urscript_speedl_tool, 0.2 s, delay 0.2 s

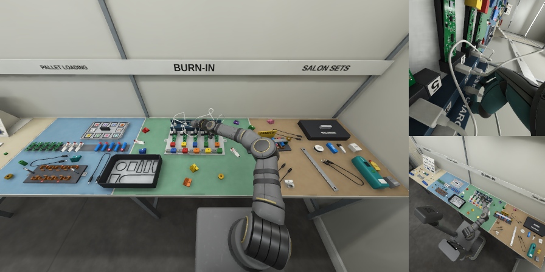R -58 625 687, -2 52 85, -100 -6 2, 5, tips 15 26 91, 16 51 92, 5 38 52. Base. Head 0 48. Camera 698, 0 74 67, 100 0 0

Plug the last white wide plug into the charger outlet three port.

speedl(in_tool([0.011, 0.000, 0.008, 0.02, 0.00, 0.04]), a=5)
rq_move(255)
set_thumb([0.002, -0.005, 0.001])
set_index([-0.001, 0.005, 0.001])
set_middle([0.000, 0.000, 0.000])
set_base([0.000, 0.000, 0.00])
set_head([0.00, 0.00])
